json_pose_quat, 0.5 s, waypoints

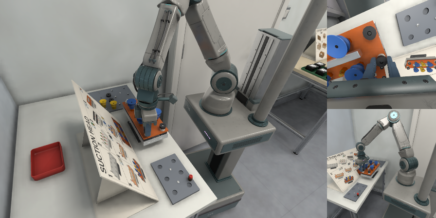R 447 111 110, 0 0 -100, 11 99 0, 26. Base. Camera 586 590 621, -30 -72 -63, -94 33 7
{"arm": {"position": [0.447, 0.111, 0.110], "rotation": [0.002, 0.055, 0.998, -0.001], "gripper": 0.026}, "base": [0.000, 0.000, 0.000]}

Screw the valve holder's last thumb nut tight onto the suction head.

{"arm": {"position": [0.446, 0.110, 0.109], "rotation": [0.001, 0.610, 0.792, -0.001], "gripper": 0.000}}
